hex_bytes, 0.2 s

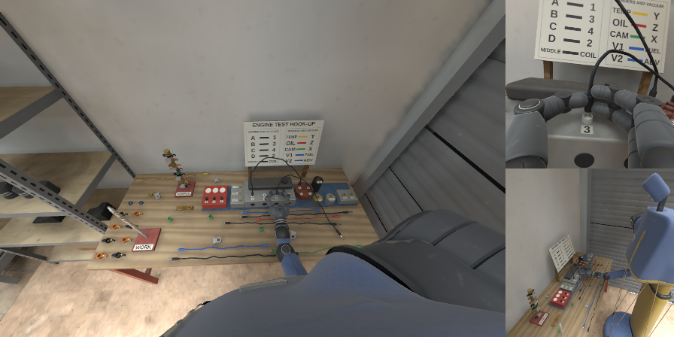R 146 869 579, -2 -5 100, 100 -4 2, 4, tips 0 -14 158, 15 11 160, -15 13 160. Base. Camera 988, 0 75 66, 100 0 0

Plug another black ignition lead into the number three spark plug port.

7BE8087F3800800800FFF800800800800800800800800800800800800
